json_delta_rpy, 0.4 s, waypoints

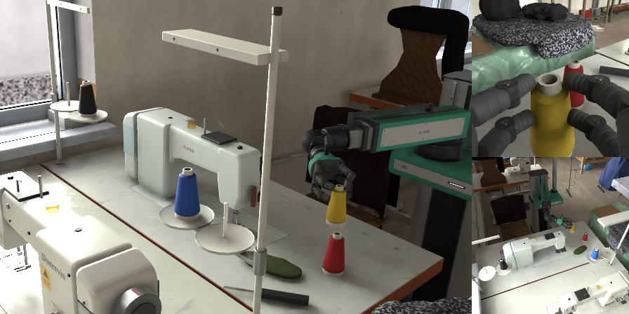R 694 55 141, 55 81 -20, 82 -57 0, 23, tips 18 -20 146, 18 19 146, -18 21 146, -18 -22 146. Camera 1787 816 735, -64 -67 -37, -73 68 4

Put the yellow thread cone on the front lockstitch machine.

{"arm": {"position": {"x": 0.2, "y": 0.1, "z": 104.0}, "rotation": {"roll": -0.9, "pitch": 0.3, "yaw": 0.0}, "grip": 0.07, "thumb": {"thumb_x": 0.1, "thumb_y": 10.1, "thumb_z": -3.5}, "index": {"index_x": 0.0, "index_y": -16.2, "index_z": -5.9}, "middle": {"middle_x": 0.0, "middle_y": -14.1, "middle_z": -4.2}, "ring": {"ring_x": 0.0, "ring_y": 15.7, "ring_z": -5.7}}}
